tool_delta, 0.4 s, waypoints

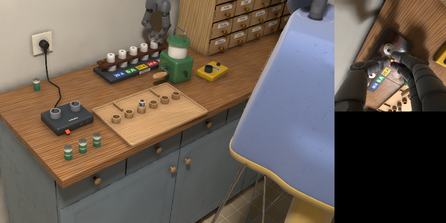R 26 825 1773, -1 100 -1, 96 0 -30, 4, tips 0 -15 176, 15 12 178, -15 11 178. Camera 1817, 5 57 82, 100 -9 0

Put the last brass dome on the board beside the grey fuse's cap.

R550512527500500509497t500503499i500497499m500499500
